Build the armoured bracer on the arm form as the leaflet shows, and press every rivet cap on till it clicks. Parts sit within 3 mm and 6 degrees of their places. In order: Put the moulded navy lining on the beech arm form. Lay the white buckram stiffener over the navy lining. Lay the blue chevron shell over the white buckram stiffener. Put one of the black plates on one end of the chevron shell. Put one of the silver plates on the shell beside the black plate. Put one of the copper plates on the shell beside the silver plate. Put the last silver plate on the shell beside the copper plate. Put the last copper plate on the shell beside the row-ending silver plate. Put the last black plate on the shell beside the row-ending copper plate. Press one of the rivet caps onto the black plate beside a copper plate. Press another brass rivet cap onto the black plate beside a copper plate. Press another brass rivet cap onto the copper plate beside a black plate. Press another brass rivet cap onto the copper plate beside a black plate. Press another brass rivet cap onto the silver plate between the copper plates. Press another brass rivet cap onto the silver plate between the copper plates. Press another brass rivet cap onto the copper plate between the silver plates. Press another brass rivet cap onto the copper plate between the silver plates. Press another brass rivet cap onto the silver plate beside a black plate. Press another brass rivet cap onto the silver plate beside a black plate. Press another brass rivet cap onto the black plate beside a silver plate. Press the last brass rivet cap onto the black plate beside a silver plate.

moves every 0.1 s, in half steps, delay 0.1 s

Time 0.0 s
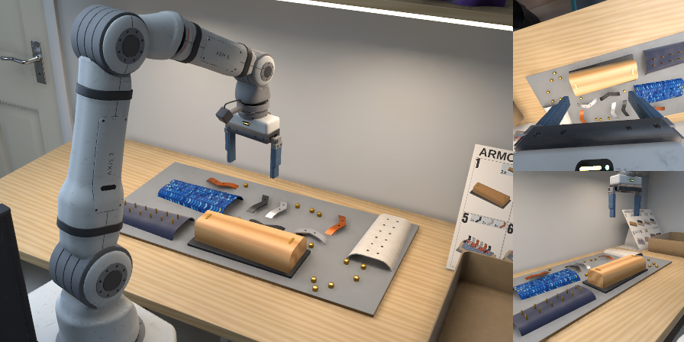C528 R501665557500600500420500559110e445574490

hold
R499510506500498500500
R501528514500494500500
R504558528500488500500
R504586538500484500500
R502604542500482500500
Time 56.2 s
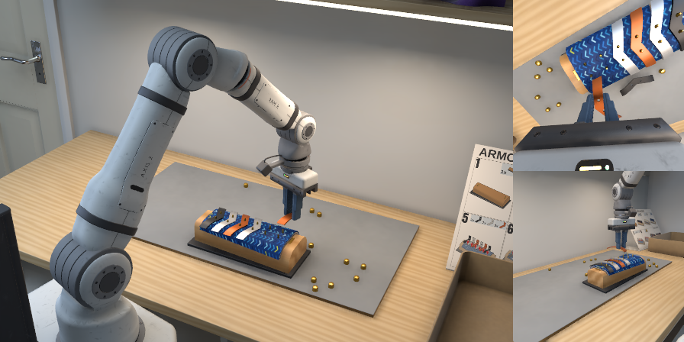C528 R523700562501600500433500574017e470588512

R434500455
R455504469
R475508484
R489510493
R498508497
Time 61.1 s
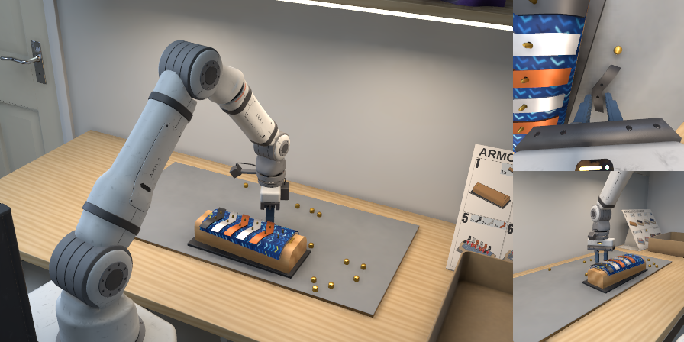C528 R513721583500600500502500600025e472599529

R500500500
hold
hold
R500498500
R500480500
R500458500
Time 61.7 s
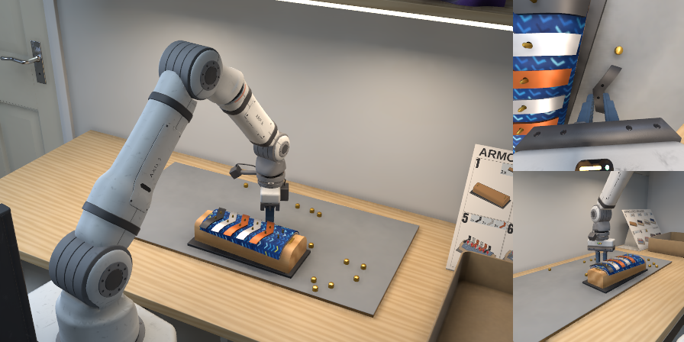C528 R513721583500600500502500600017e472599529

R500430497500496500500
R501414492498486501500
R507420477498462501500
R512440460500438500500
R514468450500420500500
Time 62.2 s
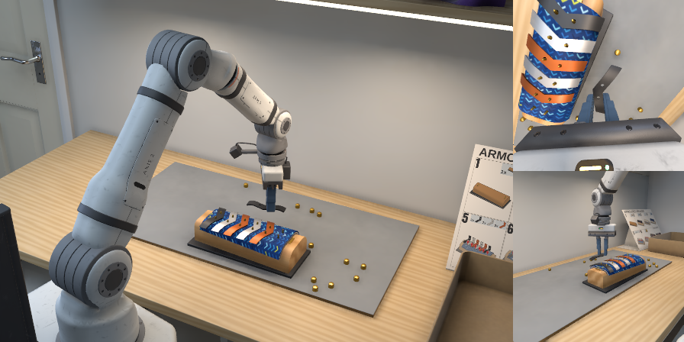C528 R513704581500600500488500599017e467592521

R515488445500412500500
R514498443500408500500
R515500442500408500500
R514500443500410500500
R515500448500414500500
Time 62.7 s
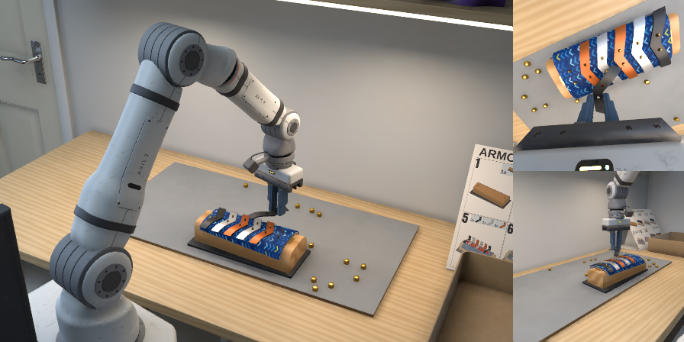C528 R517700567500600501421499562017e466586512

R512502457499430498500
R508504468499450498500
R504508482500470500500
R503510490498484501500
hold
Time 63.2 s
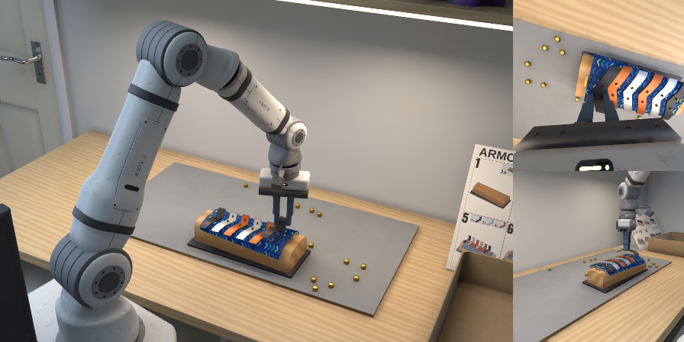C528 R519701557500600501401500511017e467584507

R500502500500498500500
hold
hold
hold
R502502499
R502506499
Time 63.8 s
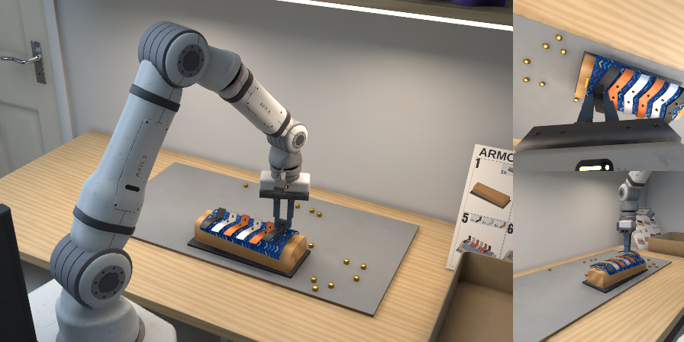C528 R520702556500600500400500508017e467585508

R502510499
R500512500
R500510500
R500510500
R499512498
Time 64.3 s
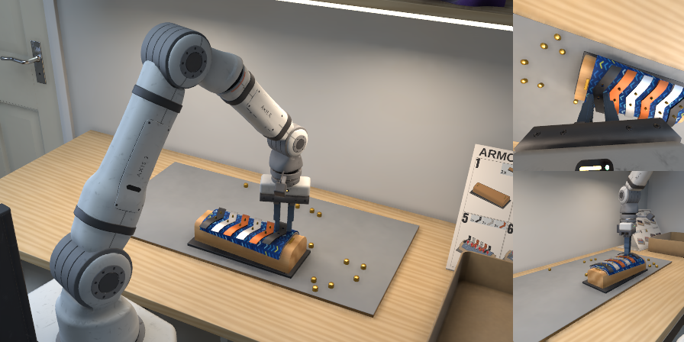C528 R520705556500600500400500508017e468586508

R499510498
hold
hold
R500500500
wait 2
R500500500500500500510
R500500500500500500504
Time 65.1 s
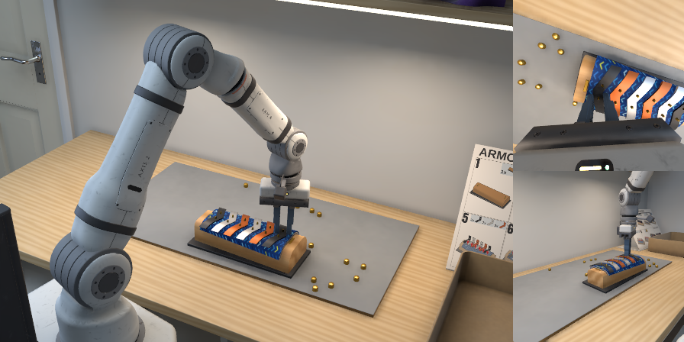C528 R520706556500600500400500508017e469586509

R502492499
R504476499
R518466496500502500504
R547472488500506500500
R581484480500510500500
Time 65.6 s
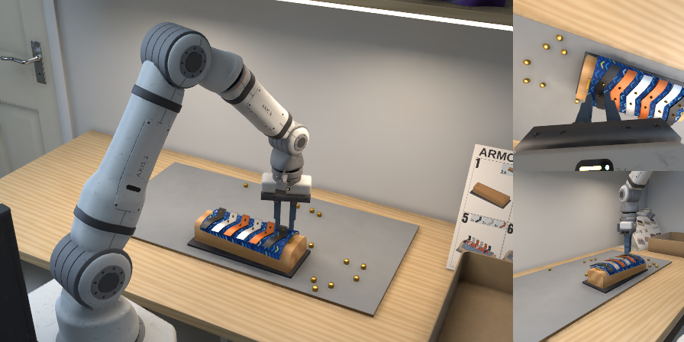C528 R521702556500600500400500508021e468585508

R607496474500514500500
R619506473500514500500
R620516471499514498500
R614528471499514498500
R604542474499514498500
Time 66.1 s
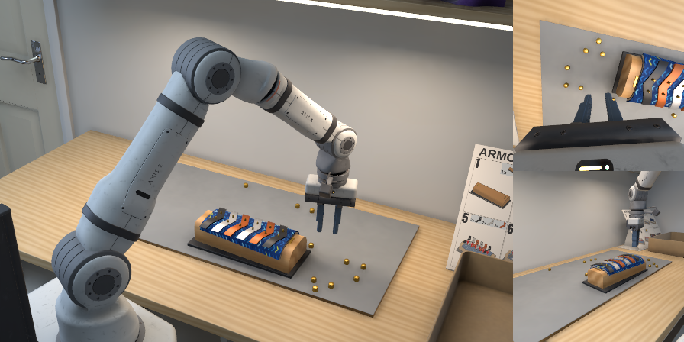C528 R545701550499600500402499518025e483593507

R584552480502512499500
R554556488
R528548493500502497500
R510534497499502498500
R503518500
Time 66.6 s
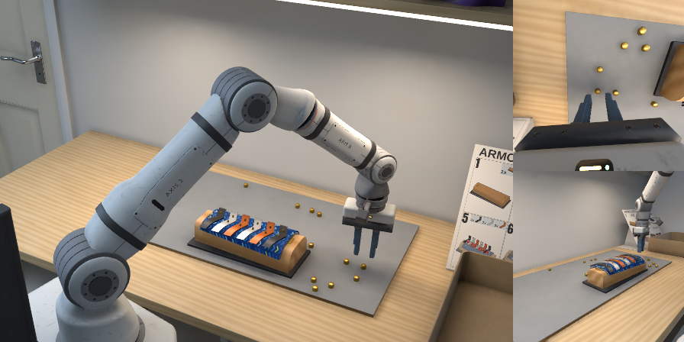C528 R567714544500600500404500527025e498606508

R500508500
hold
hold
hold
hold
R498514501
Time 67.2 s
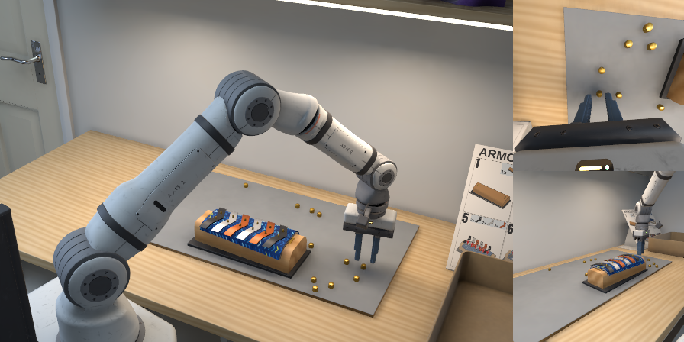C528 R567717544500600500404500528025e499607509

R497526502
R497528502
R498518501500500500475
R499508498
hold
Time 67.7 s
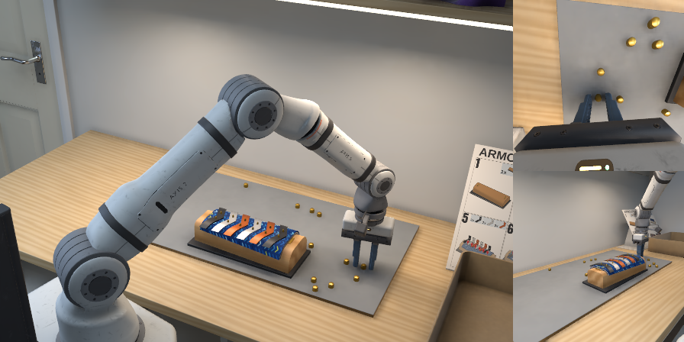C528 R567722545500600500404500528022e500609510

hold
R500500500
hold
R500496500
R498480501
R493460501
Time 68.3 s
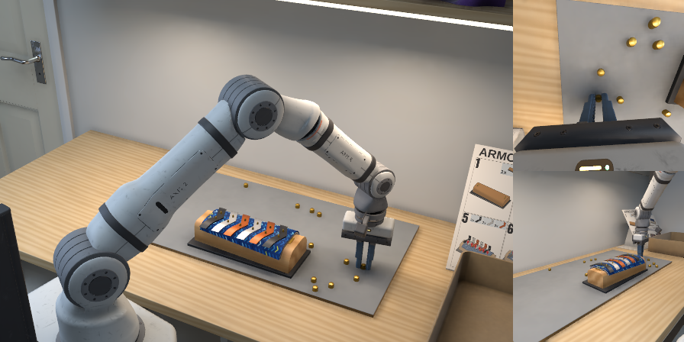C528 R567722545500600500404500528012e500609510

R475438504500502500500
R456426509500504500500
R430430517500508500500
R409442521500510500500
R396460523500510500500
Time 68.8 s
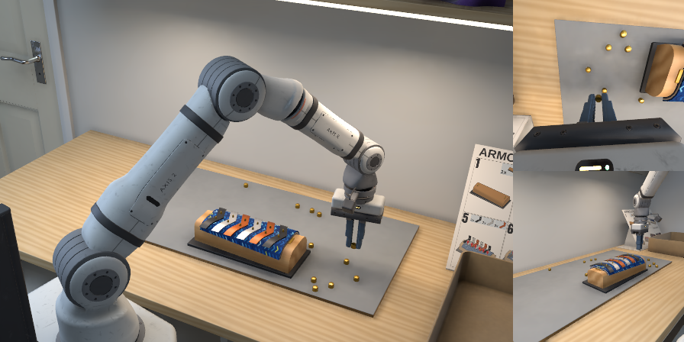C528 R558707547500600500405500531012e490598508

R389474524500512503500
R387486525500512503500
R395492525500510500500
R415496519500508500500
R439500513501506502500
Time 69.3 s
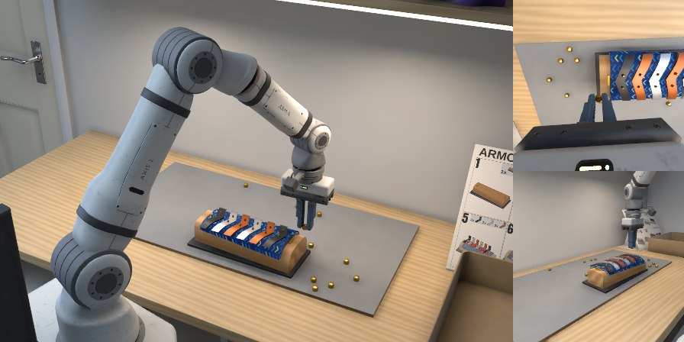C528 R530700553501600500409501540012e472586507

R462502507500504503500
R478500505
R490500503500502500500
hold
hold
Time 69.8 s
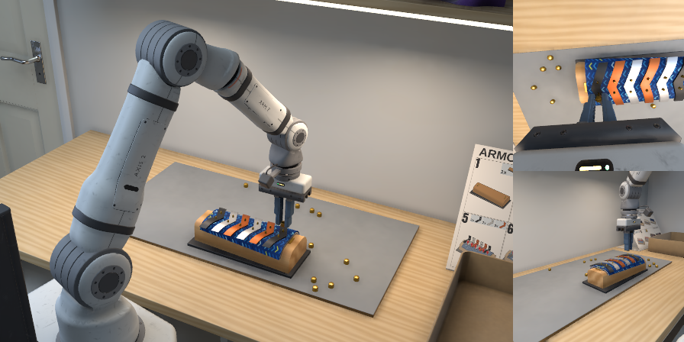C528 R520701555500600500410500544012e466584507

hold
hold
R500508500
R500516500
R500520500
R500518500
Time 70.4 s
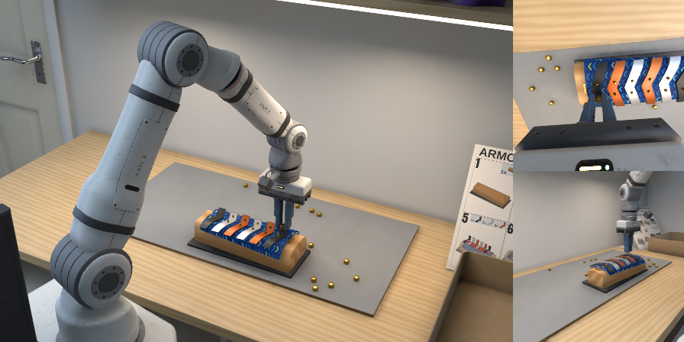C528 R520703555500600500410500544012e467585507

R500516500
R500516500
hold
R500514500
hold
hold
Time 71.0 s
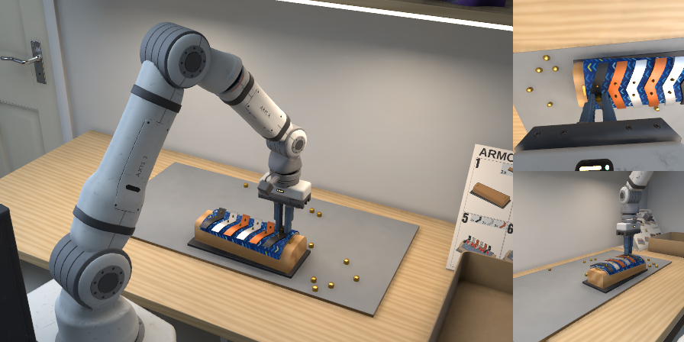C528 R520705555501600500410500544012e468585508

R500508500
R500502500498500501510
R500500500500500500507
hold
hold
R500496500
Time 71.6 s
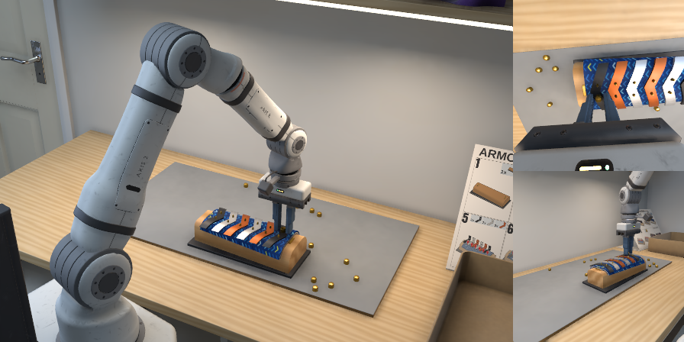C528 R520705555500600500410500544019e468585508

R502480499
R509466495500500500506
R536468481
R565482466
R591496454
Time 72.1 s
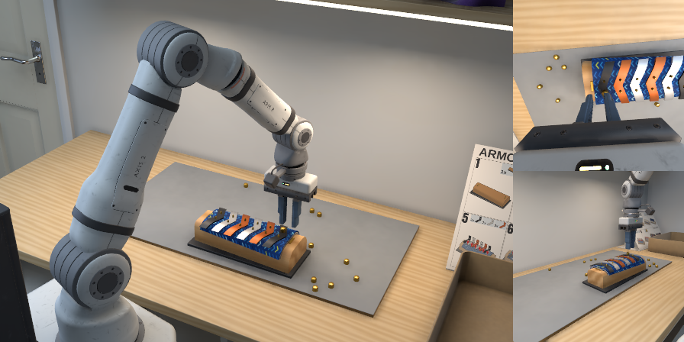C528 R525699553501600500410500544024e468584506

R605504445
R609516442500500500500
R605528442
R593544450
R579556458
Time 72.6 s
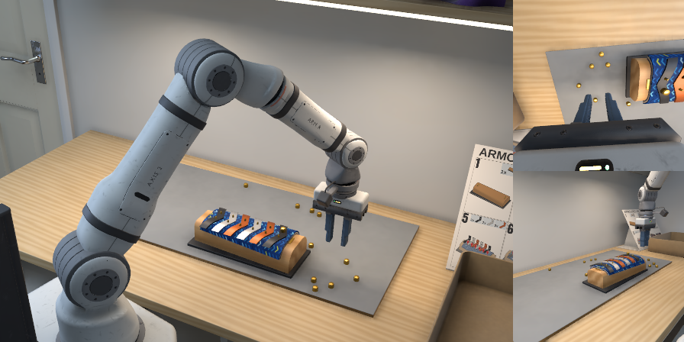C528 R552703538500600500410499544025e483591502

R553560473
R527554486
R509540495
R503524498
hold
